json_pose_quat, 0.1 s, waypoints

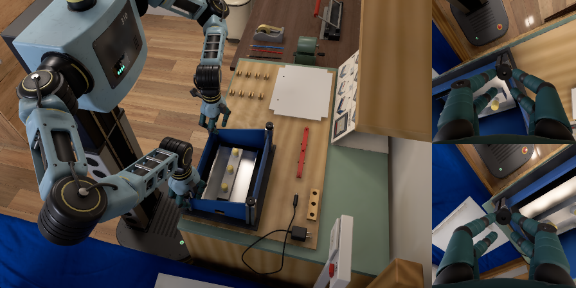R 308 -197 920, 0 0 -100, 55 84 0, 22, tips 18 -19 132, 19 19 131, -19 20 131, -19 -19 131. L 312 84 921, 0 1 -100, 41 91 1, 23, tips 19 20 131, 19 -20 131, -19 -19 131, -19 19 131. Base. Camera 588 -615 1793, -23 56 -79, 96 27 -9
{"right": {"position": [0.308, -0.197, 0.920], "rotation": [0.001, 0.285, 0.959, -0.001], "gripper": 0.022, "thumb": [0.018, -0.019, 0.132], "index": [0.019, 0.019, 0.131], "middle": [-0.019, 0.020, 0.131], "ring": [-0.019, -0.019, 0.131]}, "left": {"position": [0.312, 0.084, 0.921], "rotation": [0.001, 0.207, 0.978, 0.003], "gripper": 0.023, "thumb": [0.019, 0.020, 0.131], "index": [0.019, -0.020, 0.131], "middle": [-0.019, -0.019, 0.131], "ring": [-0.019, 0.019, 0.131]}, "base": [0.000, 0.000, 0.000]}

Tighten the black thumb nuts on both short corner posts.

{"right": {"position": [0.304, -0.202, 0.921], "rotation": [0.000, 0.431, 0.902, -0.002], "gripper": 0.005, "thumb": [0.018, -0.013, 0.130], "index": [0.019, 0.011, 0.129], "middle": [-0.019, 0.012, 0.129], "ring": [-0.019, -0.012, 0.129]}, "left": {"position": [0.309, 0.079, 0.920], "rotation": [0.001, 0.362, 0.932, 0.003], "gripper": 0.013, "thumb": [0.019, 0.015, 0.129], "index": [0.019, -0.011, 0.128], "middle": [-0.019, -0.010, 0.128], "ring": [-0.019, 0.011, 0.128]}, "base": [0.001, 0.000, 0.001]}
